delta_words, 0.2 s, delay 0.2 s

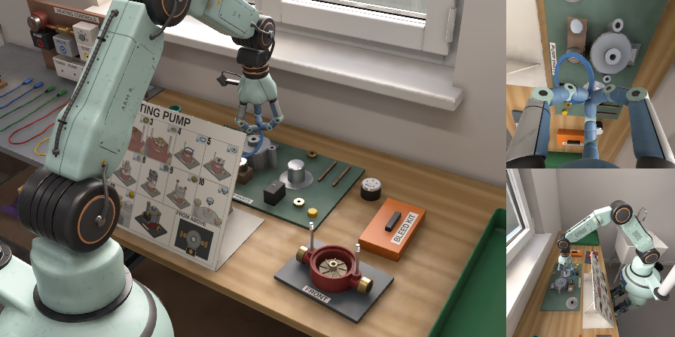R -37 789 1229, 0 100 1, 83 0 55, 4, tips 0 -12 134, 8 4 131, -8 4 131. Base. Camera 936, -4 59 80, 100 7 0

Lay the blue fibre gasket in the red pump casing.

R right 53 up 18 near 107 ccw 5 close 4t500506495i499498500m500498500 B500500500
